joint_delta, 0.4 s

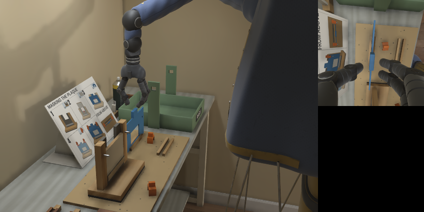R joints 108 52 -122 115 -69 2 -33, 670 -336 221, 0 0 -100, -100 -7 0, 36, tips 0 -30 176, 15 28 178, -15 29 178. Torso joints 854. Camera 1 1133 843, 32 -87 -37, -94 -35 1

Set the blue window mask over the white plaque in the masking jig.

R468498494489523474491501t500499500i500500500m500500500
